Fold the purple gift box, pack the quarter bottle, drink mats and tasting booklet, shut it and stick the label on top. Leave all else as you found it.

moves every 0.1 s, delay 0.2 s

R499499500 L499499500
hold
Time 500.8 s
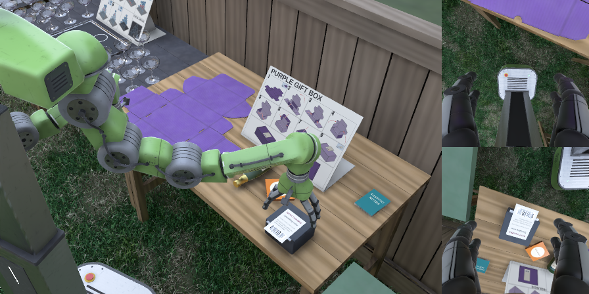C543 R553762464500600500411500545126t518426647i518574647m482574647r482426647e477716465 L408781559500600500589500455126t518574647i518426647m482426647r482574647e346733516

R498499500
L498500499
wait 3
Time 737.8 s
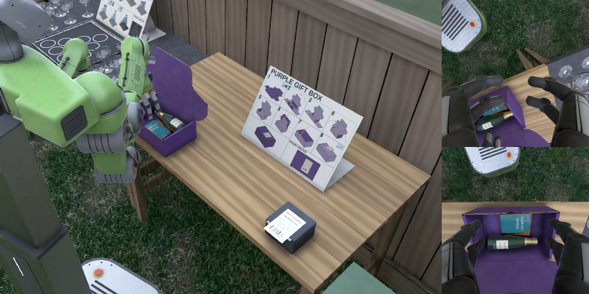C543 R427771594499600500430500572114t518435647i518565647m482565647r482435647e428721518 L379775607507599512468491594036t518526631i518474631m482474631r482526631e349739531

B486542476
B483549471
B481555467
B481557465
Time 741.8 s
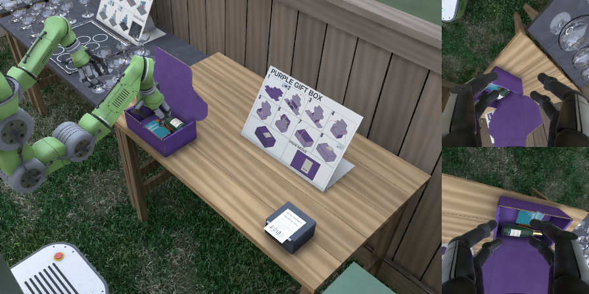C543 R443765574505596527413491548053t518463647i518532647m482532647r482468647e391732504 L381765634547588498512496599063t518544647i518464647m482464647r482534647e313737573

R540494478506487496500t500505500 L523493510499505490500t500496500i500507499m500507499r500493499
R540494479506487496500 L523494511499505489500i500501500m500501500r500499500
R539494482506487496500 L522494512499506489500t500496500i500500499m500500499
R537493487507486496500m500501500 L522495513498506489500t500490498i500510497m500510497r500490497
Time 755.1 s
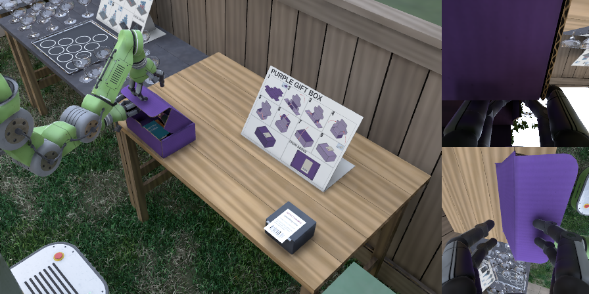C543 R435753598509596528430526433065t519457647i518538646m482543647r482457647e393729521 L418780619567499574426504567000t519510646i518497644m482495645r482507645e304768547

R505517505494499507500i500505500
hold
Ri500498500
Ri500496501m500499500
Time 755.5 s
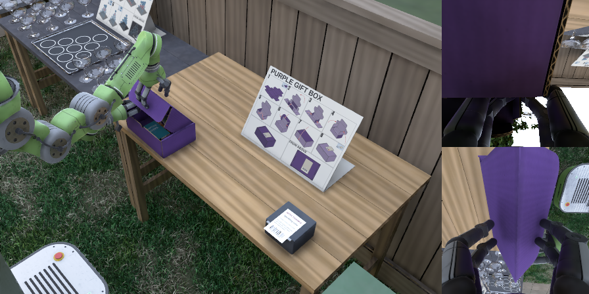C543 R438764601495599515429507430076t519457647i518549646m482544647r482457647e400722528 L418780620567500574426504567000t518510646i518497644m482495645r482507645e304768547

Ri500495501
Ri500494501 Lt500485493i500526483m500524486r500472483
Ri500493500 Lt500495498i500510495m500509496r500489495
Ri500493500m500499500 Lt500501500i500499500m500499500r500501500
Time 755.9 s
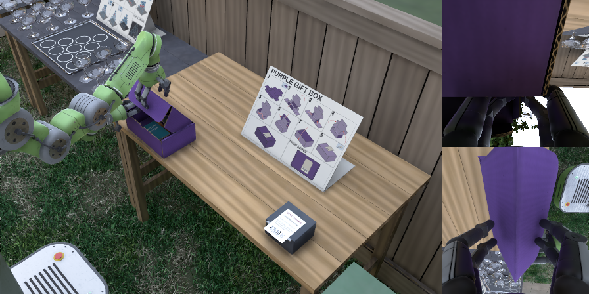C543 R437763600496599516429508430075t519457647i518548647m482543647r482457647e400722528 L418780620567500574426504567000t518510646i518497644m482495645r482507645e304768547

Ri500492500 Lt500501500m500499500
Ri500492500 Lt500501500i500498500m500498500r500501500
Ri500492500 Lt500502499m500498499r500501499
Ri500492500 Lt500503499i500497499m500497499r500502499
Li500498500r500502499
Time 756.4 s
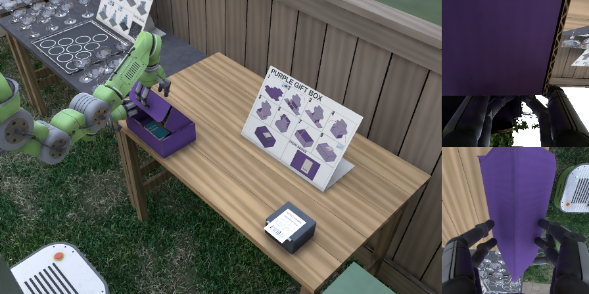C543 R437763600496599516429508430073t519457647i518546646m482543647r482457647e400723528 L418779619567500574426504567001t519512646i518495644m482492646r482510646e304768547

Ri500493500 Lt500501500m500498500
Lt500499501i500496502m500496501r500502501
Lt500500501i500494502m500496501r500503501
Li500494502m500496501
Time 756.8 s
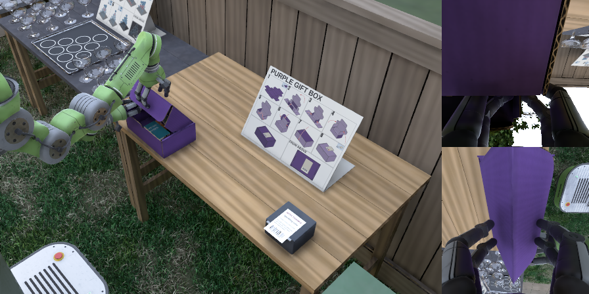C543 R437763600496599516429508430070t519457647i518543646m482543647r482457647e400723528 L418780619567500574426504567006t519515645i518493644m482490645r482512645e304768547

L498500498i500495501m500497501r500502501
Ri500494501 L489501490500501500500t500501500
L480502480501502499500
L475501476502503498500
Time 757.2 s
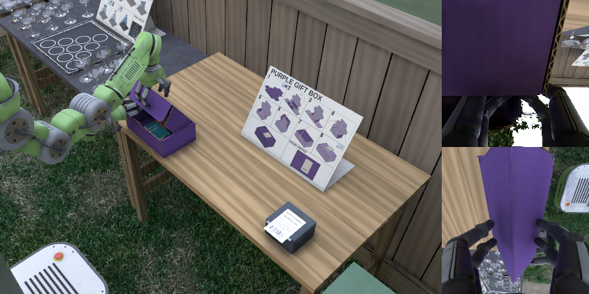C543 R437763600496599516429508430070t519457647i518543646m482543647r482457647e400723528 L418780619567500574426504567012t519515646i518487646m482486646r482514646e304768547

R499501499i500495500 L476501478i500499500
R498509497501503499500i500496500 L481499490497497503500
R496517495502505498500i500497500 L486497503492492508500
R494521493506504493500e485536483 L489497509490491510500
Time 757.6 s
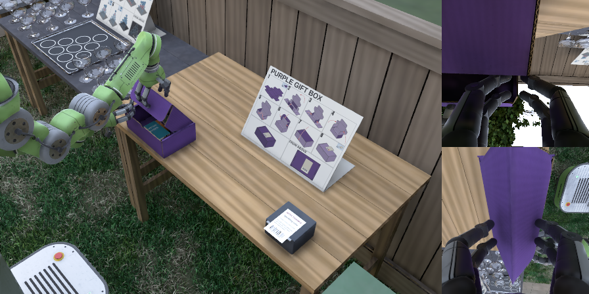C543 R437763600496599516429508430068t519457647i518541647m482543647r482457647e400723528 L409781610570498572428504570014t519515646i518485646m482485646r482515647e293768542

R493520492510502489500i500499500 L489497509489490511500
R491519491512501487500 L488496509489490511500
R491518492512501486500i500499500 L490496509488490511500
R492520492512501487500i500500501 L493496516488493511500
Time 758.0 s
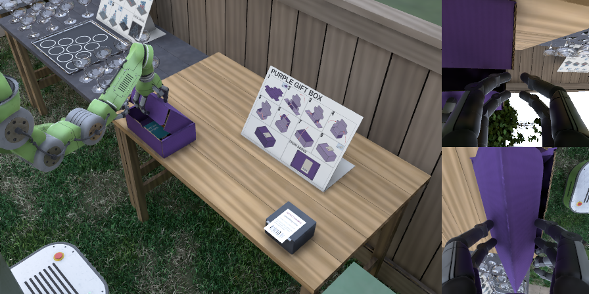C543 R436771598506597524426520436068t519456647i518540647m482543647r482457647e394735521 L403780613559517579420503560015t519515646i518485646m482485646r482515647e292765542

R493520492509501489500t499502500i500501500 L496495523487497511500
R492513493500501496500 L499495528485501511500
R492505495491501504500t500503500 L501493531484503510500
R492502495486500509500t500503500m500499500r500502500 L501493533485504510500
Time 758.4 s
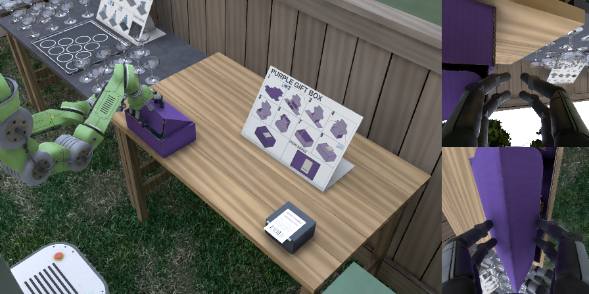C543 R433778596523589539431543442072t518455647i518543647m482543647r482457647e384750509 L399779620547539579414500552015t519515646i518485646m482485646r482515647e297761544

R491503494485499511500t500508499i500491499m500491499r500510499 L501492533485504510500
R490507493487499512500m500490499r500511499 L501492532485504510500
R491512492489500511500t500509499i500493499 L501492529486505510500
R493517493493500508500t500507500i500496500 L501494521491508511500
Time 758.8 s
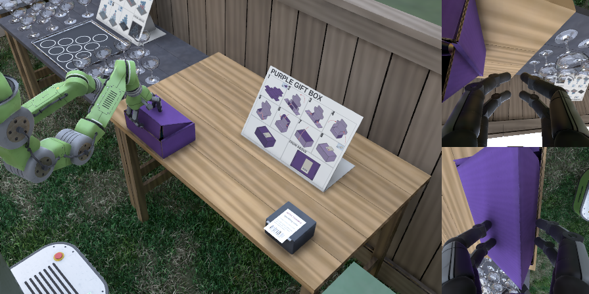C543 R430780593514596523428526436072t518453647i518541647m482541646r482457646e386745514 L399778634544562565417499556015t519515646i518485646m482485646r482515647e309756552

R495519495497500504500t500505500i500496500m500498500r500506500 L502495512496512511500
R497513496t500503500i500500501m500501500r500501500 L503497507498515510500
R498505498t501496501i500509501m500510501r500491501 L503497506498515510500
Rt501495501 L503498506498515510500
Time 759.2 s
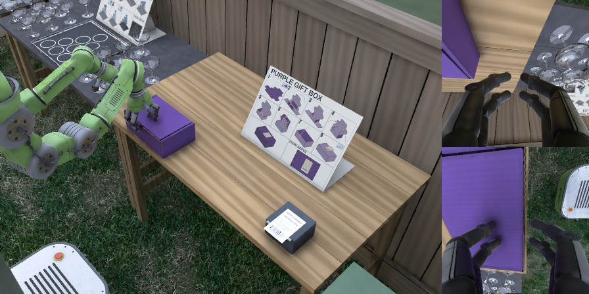C543 R426786590504599513426511434057t518461646i518534646m482533646r482466646e388743517 L400776643539577550425495566015t519515646i518485646m482485646r482515647e319749563

Rt501495501i500508500 L503498508499515510500
R501503499t500495501 L503498508499515510500
L503498507498515510500
Rt500495501 L504498507498515510500
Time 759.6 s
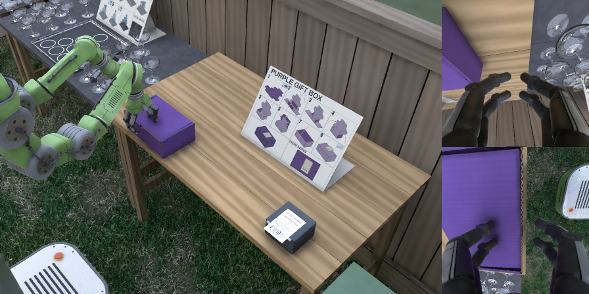C543 R426787590504599513426512434067t519459646i518541647m482542647r482458647e387743516 L401775646538584539443487581015t519515646i518485646m482485646r482515647e324744570

Rt500494501 L504498506499514509500
L502498504499509506500
Rt500494500
Rt500494500
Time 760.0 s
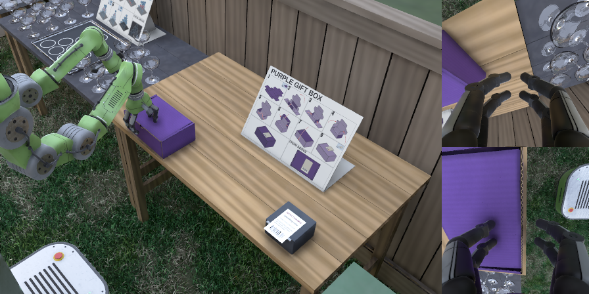C543 R426787590504599513426512434068t519459647i518543647m482543647r482458647e387743516 L402775649533590529465483592015t519515646i518485646m482485646r482515647e329738578

Rt500493500
hold
hold
R508487494501501499500t500505501i500494500m500494500r500506500
R516474487504503496500t500511500i500489500m500489500r500511500
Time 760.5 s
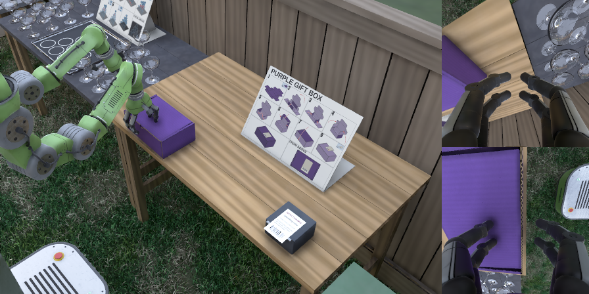C543 R426787590504599513426512434071t519456646i518543647m482543647r482458647e387743516 L402775650532591528468483593015t519515646i518485646m482485646r482515647e330737579

R525472477506505495500t500512500i500488500m500488500r500512500
R530482465506507494500t500511500i500488500m500488500r500512500
R533487459506508494500t500512500i500488500m500488500r500512500
R534489458505508494500t500512500i500488500m500488500r500512500
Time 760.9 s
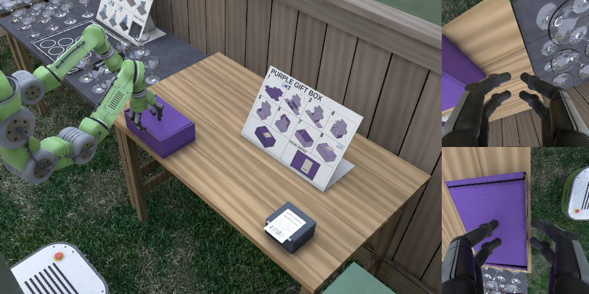C543 R434779583511598519423520439052t519466647i518533647m482533647r482468647e388744512 L403775650532591528468483593015t519515646i518485646m482485646r482515647e330737579

R535489459505508493500t500513500i500488500m500488500r500512500
R534490460505508493500t500504499i500494499m500494499r500506499
R534490460506508493500t500512495i500482493m500482493r500518493
R531490463505508494500t500503500i500498500m500498500r500502500
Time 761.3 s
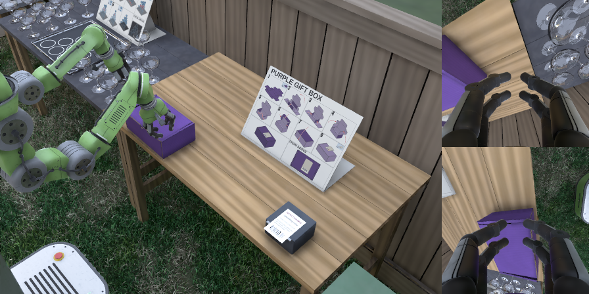C543 R450774566522594525419532451023t519480647i518519647m482519647r482481647e389748501 L403775650532591528468483593015t519515646i518485646m482485646r482515647e330737579

R519493476503505496500t500508498i500490497m500490497r500510497
R506497491501502498500t500496502i500506503m500506503r500494503
R500499499t500498501
hold
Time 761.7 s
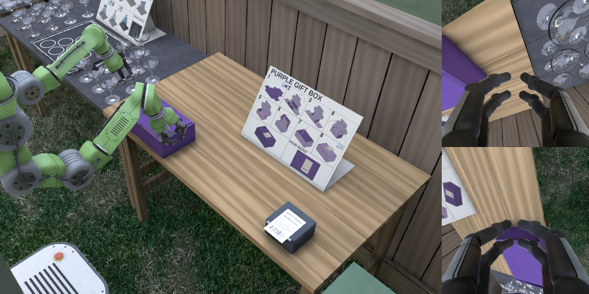C543 R461771554531591529418541460007t519487645i518510644m482510644r482490644e389750493 L403775649532591528468483593015t519515646i518485646m482485646r482515647e330737579

hold
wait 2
R498499500
hold
hold
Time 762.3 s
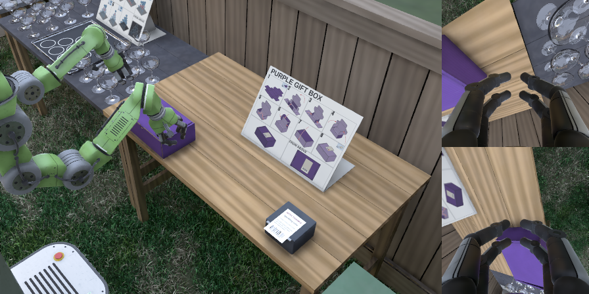C543 R461771554531591529418541461016t519484646i518516646m482516646r482485646e389751493 L403775650532591528468483593015t519515646i518485646m482485646r482515647e330737579

hold
B500498499
B500493498
R500499498 B500486496
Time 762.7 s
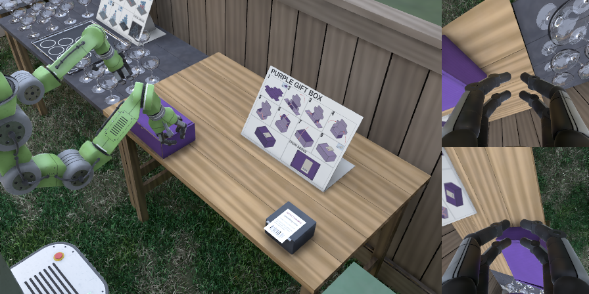C543 R461771554531591528418541461016t519484646i518516646m482516646r482485646e389751493 L403775650532591528468483593015t519515646i518485646m482485646r482515647e330737579

B501478493
B501470490
B500463488
B500457486
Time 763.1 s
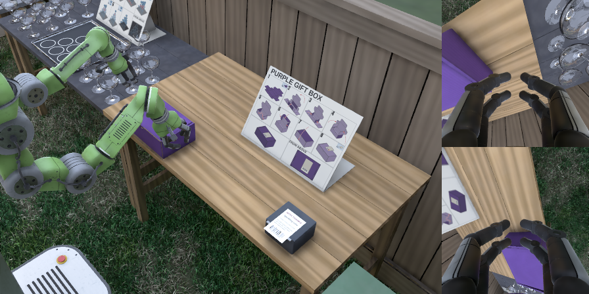C543 R466770548532591528417541462016t519484646i518516646m482516646r482485646e393751488 L410775644533591527469483594015t519515646i518485646m482485646r482515647e335737575

B500451484
B500446482
B500442481
B500439480
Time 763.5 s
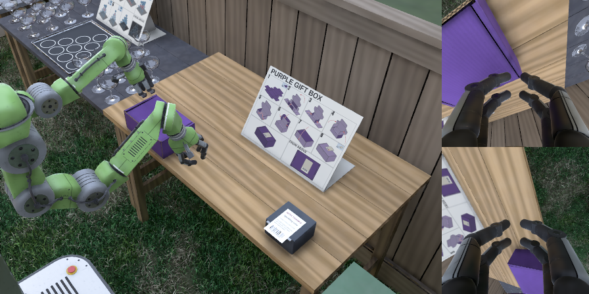C543 R482770527533591526415541466016t519484646i518516646m482516646r482485646e405751472 L430775625533591526474483595015t519515646i518485646m482485646r482515647e351737561

B500436479
B500433478
B500433478
B500433478
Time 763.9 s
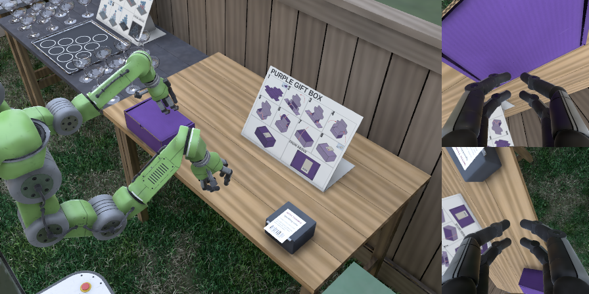C543 R502771497534591524413541471016t519484646i518516646m482516646r482485646e421751448 L456775598535591524479483596015t519515646i518485646m482485646r482515647e373737540

B500434478
B500435479
B500439480
B500442481
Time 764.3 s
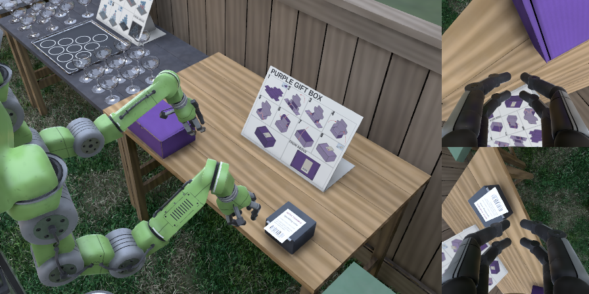C543 R522771463536591522412541477016t519484646i518516646m482516646r482485646e438751420 L483775568536591521486483597015t519515646i518485646m482485646r482515647e395737515

B500446482
B500452484
B501457486
B501464488
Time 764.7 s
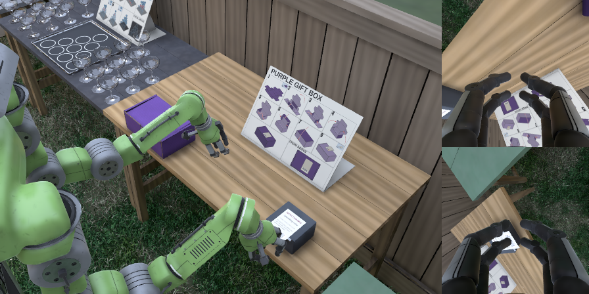C543 R537771434537591520411541482016t519484646i518516646m482516646r482485646e451751395 L503775540537591520491482598015t519515646i518485646m482485646r482515647e414737492

B500470490
B500478492
B500485495
B500493498
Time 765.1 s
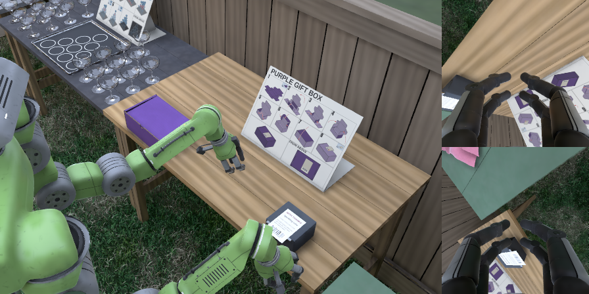C543 R545771416538591519410541485016t519484646i518516646m482516646r482485646e458751378 L515775523538591518495482598015t519515646i518485646m482485646r482515647e425737476

hold
hold
hold
hold
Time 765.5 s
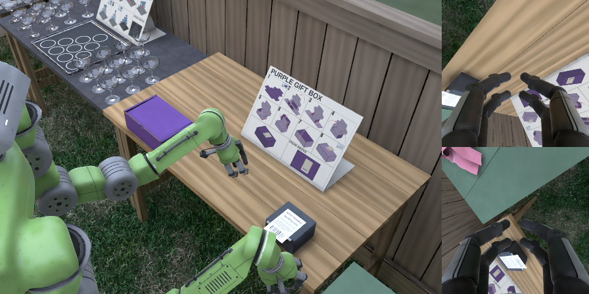C543 R546771412538591519410541485016t519484646i518516646m482516646r482485646e460751374 L517775520538591518495483598015t519515646i518485646m482485646r482515647e427737473

hold
hold
hold
hold
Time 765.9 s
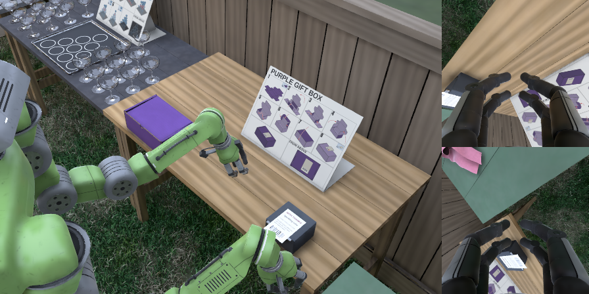C543 R546771413538591519410541485016t519484646i518516646m482516646r482485646e460751374 L517775520538591518495483598015t519515646i518485646m482485646r482515647e427737473

R490500519502493492500
R482502538504486485500
R477503546505483482500
R477503546505483482500
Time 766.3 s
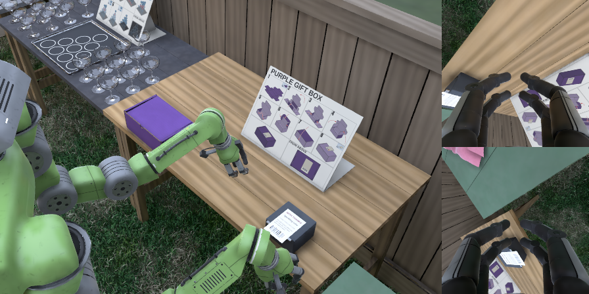C543 R544771418543587523414547480016t519484646i518516646m482516646r482484646e458752374 L517775520538591518495483598015t519515646i518485646m482485646r482515647e427737473

R478504546505483482500
R479504546506483482500
R479503546506483482500
R480503543505484482500
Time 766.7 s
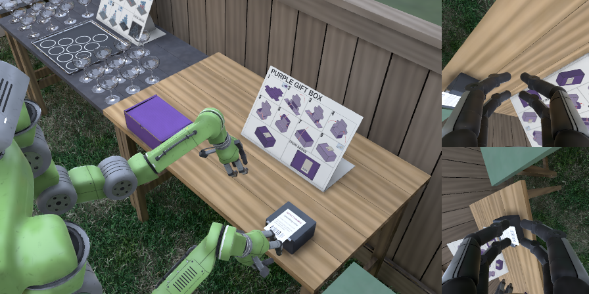C543 R535772438556572541436569465016t519484646i518516646m482516646r482484646e445760372 L517775520538591518495483598015t519515646i518485646m482485646r482515647e427737473

R487501527504490488500
hold
hold
hold
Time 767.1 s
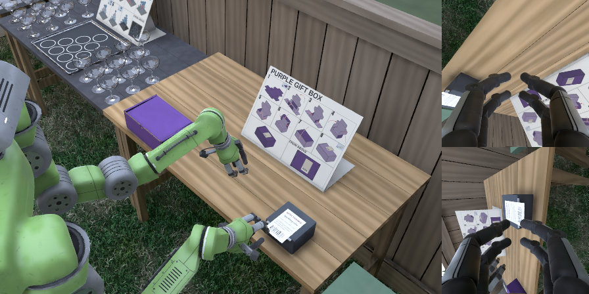C543 R529772453560558555458582460016t519484646i518516646m482516646r482484646e438764369 L517775520538591518495483598015t519515646i518485646m482485646r482515647e428737473

hold
R503513502505499495500
R506523505510499490500
R505520503509500490500
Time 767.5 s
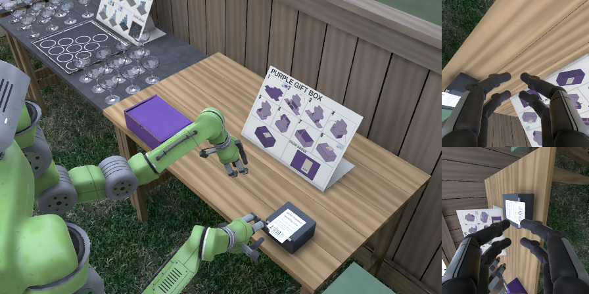C543 R529773453560556557459583462016t519484646i518516646m482516646r482484646e438764369 L517775520538591518495483598015t519515646i518485646m482485646r482515647e428737473

R503511501506500494500
R502508500504500496500
R502507500503500496500
R501506501503500496500
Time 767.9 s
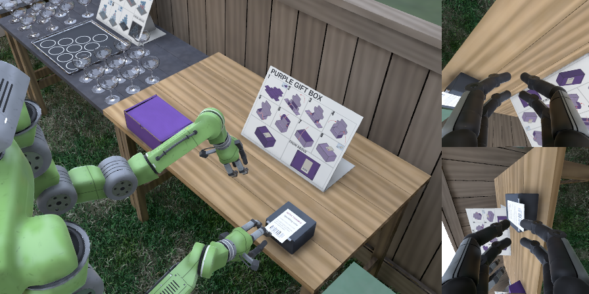C543 R531780455565543563469590471016t519484646i518516646m482516646r482484646e434766365 L517775520538591518495483598015t519515646i518485646m482485646r482515647e428737473

R501508501503500497500
R501509501503500497500
R501507501503500496500
R502507504504501495500
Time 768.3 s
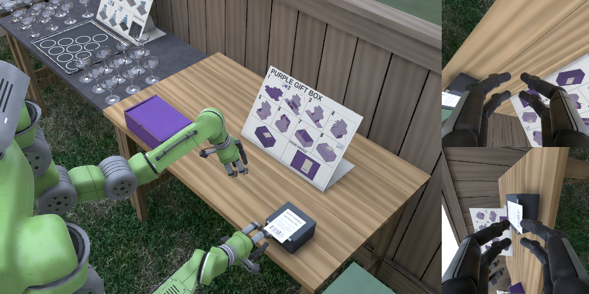C543 R532783456567537564473593475016t519484646i518516646m482516646r482484646e433767364 L517775520538591518495483598015t519515646i518485646m482485646r482515647e428737473

R502506504504501496500
hold
hold
hold
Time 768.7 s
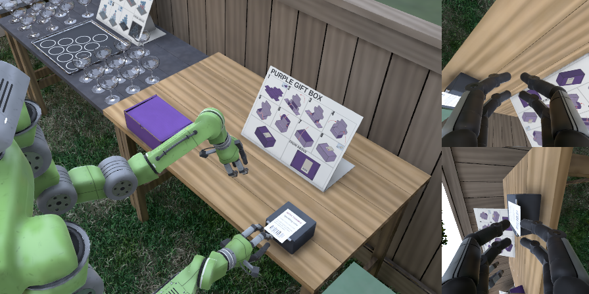C543 R533786457570530565478595480016t519484646i518516646m482516646r482484646e433768364 L517775520538591518495483598015t519515646i518485646m482485646r482515647e428737473

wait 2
R499499499 B500499501
R499499498 B500498502
R499499497500501500500 B500498503
B501498504
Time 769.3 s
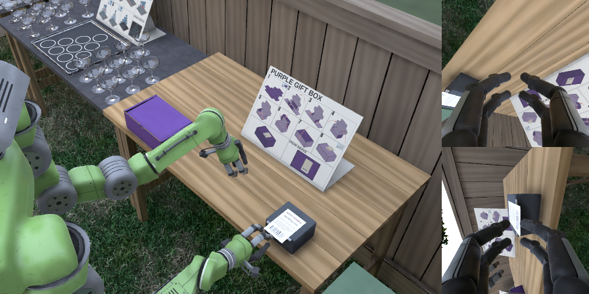C543 R533786457570530565478596480016t519484646i518516646m482516646r482484646e433768363 L517775521538591518495483598015t519515646i518485646m482485646r482515647e428737473

R499499498500501500500 B501497505
R500500497500501500500 B501496506
R499500496500502500500 B501495507
R499499495 B501495508
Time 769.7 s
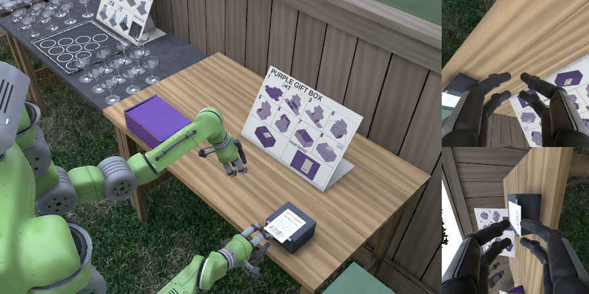C543 R533786457570530565478595480016t519484646i518516646m482516646r482484646e434768363 L516775521538591518494483598015t519515646i518485646m482485646r482515647e427737472

R499499496500501500500 B501494508
R499499496500502500500 B501494509
R499499495 B501494510
R499499495501502500500 B501494510
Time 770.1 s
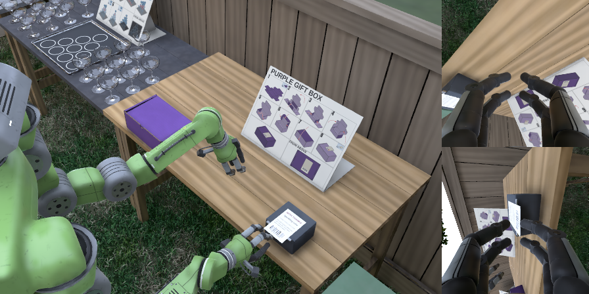C543 R533786457570530565478595480016t519484646i518516646m482516646r482484646e435768361 L515775522538591519491483598015t519515646i518485646m482485646r482515647e427737471

R499499496500502500500 B501493510
R499500495500502500500 B502493511
R499500494500502499500 B502492511
R499500494500503500500 B502492511
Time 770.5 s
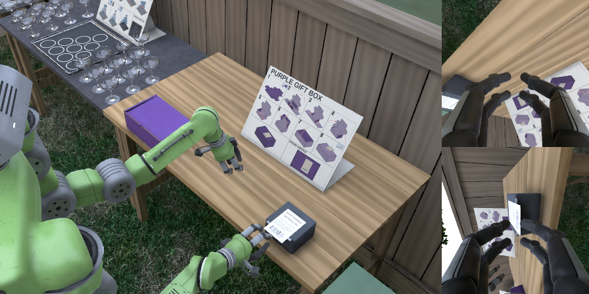C543 R533786457569530565478595480016t519484646i518516646m482516646r482484646e437768360 L512775524537591520488483598015t519515646i518485646m482485646r482515647e426737470

R499499495 B501493511
R499499495500502500500 B501493511
R499499495500502499500 B501493511
R499499495500502500500 B502493510
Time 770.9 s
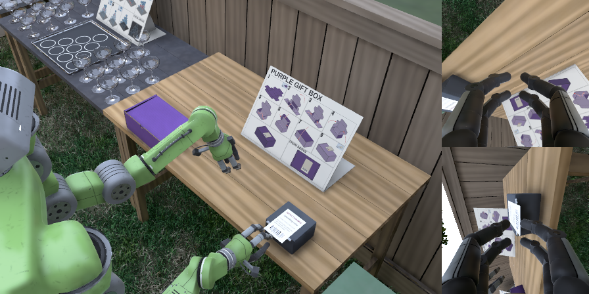C543 R533786457569530566478595480016t519484646i518516646m482516646r482484646e439768358 L510775525536591522485483597015t519515646i518485646m482485646r482515647e426737469

R499499495500502500500 B502493510
R500499496500502500500 B501493510
R500500496500502500500 B501494509
R499499495500502500500 B501494508
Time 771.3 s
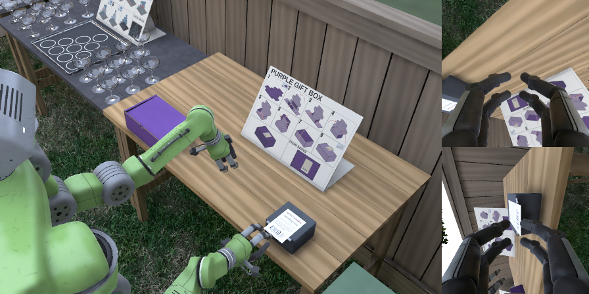C543 R533786458569530566478595479016t519484646i518516646m482516646r482484646e442768356 L508775527536591523482483597015t519515646i518485646m482485646r482515647e426737468

R498499496500502500500 B501495508
R499499497 B501495508
R499499497500501500500 B501496507
R499500497 B501496505
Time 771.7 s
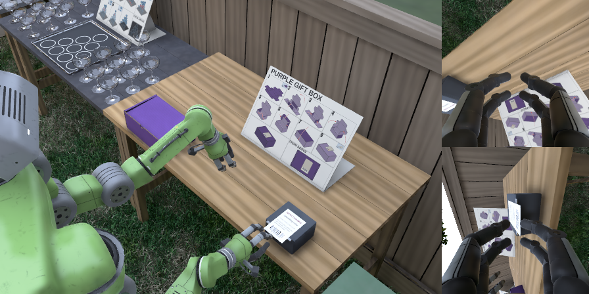C543 R533786458569530566478595479016t519484646i518516646m482516646r482484646e444768354 L506775528535591524480483596015t519515646i518485646m482485646r482515647e425737466

R499500497501501499500 B500497504
B500498504
R499499498500501500500 B500498503
R499499499
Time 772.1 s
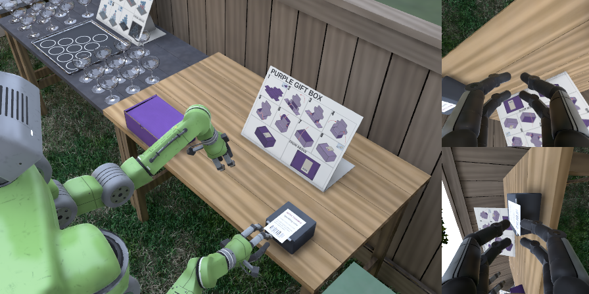C543 R533786458569529566479596480016t519484646i518516646m482516646r482484646e445768353 L505775528535591524478483596015t519515646i518485646m482485646r482515647e425737466

hold
hold
R507508502503501496500
R513516505506501493500
